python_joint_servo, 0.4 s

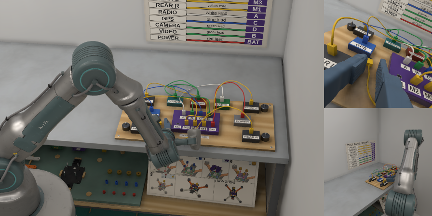R joints 94 40 119 91 67 18, 219 -516 812, 90 -22 -37, -21 -97 6, 22. Torso joints 27. Base. Camera -1012 -236 1964, 74 -16 -65, -24 -97 -3
arm.servo_j([1.648, 0.691, 2.085, 1.584, 1.163, 0.322])
arm.gripper.move(0.022)
torso.move(0.027)
base.move(0.000, 0.000, 0.000)

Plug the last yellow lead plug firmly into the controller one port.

arm.servo_j([1.627, 0.668, 2.062, 1.520, 1.111, 0.358])
